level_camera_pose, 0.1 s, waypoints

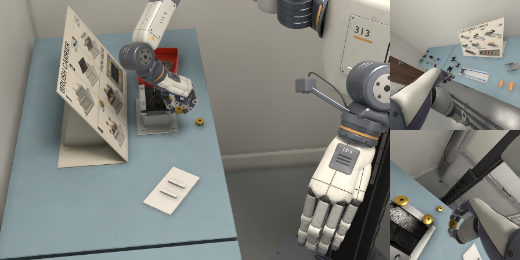R -55 1034 1254, 0 100 -1, 98 0 18, 17, tips 15 30 124, 24 62 125, 6 63 125, -10 41 57, -21 41 52. L 192 713 596, 0 100 0, 52 0 85, 96, tips 15 12 123, 21 -106 124, 4 -106 125, -13 -107 122, -28 -104 102. Camera 1998, -1 66 75, 100 1 0
R486758563500600499598500518017t500500500i500500500m500500500r500500500l500500500 L548678399500600500552500585096t500500500i500500500m500500500r500500500l500500500

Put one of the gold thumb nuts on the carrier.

R471753571500600500565500576003t501513496i499493498m500493497r501500500l500501499
